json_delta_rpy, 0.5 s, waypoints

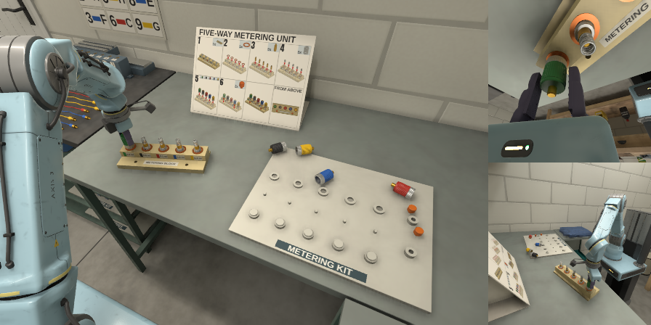R 541 297 78, 0 2 -100, -35 -94 -1, 37. Base. Camera 118 -313 599, 63 33 -70, 42 -91 -5

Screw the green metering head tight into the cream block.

{"arm": {"position": {"x": 12.3, "y": -0.5, "z": -0.4}, "rotation": {"roll": -1.2, "pitch": -1.0, "yaw": 36.1}}, "base": {"forward": -0.1, "left": 0.1, "turn_left": 0.0}}
